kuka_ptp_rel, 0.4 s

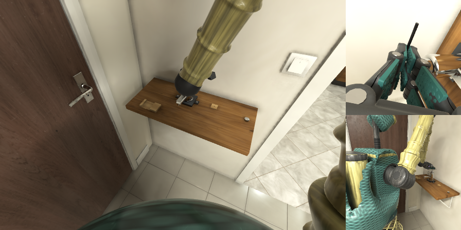R joints 150 0 19 130 -137 -58 -106, 748 -150 205, 89 -29 -36, -30 23 -93, 3. Torso joints 598. Base. Head -4 47. Camera 130 -6 586, 68 -5 -73, -7 -100 0

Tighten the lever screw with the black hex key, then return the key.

PTP_REL {A1 1.50, A2 2.45, A3 0.07, A4 -0.83, A5 2.05, A6 6.72, A7 -2.56}
GRIP(0.0)
SET_base({forward -0.1, left 0.0, turn_left -0.05})
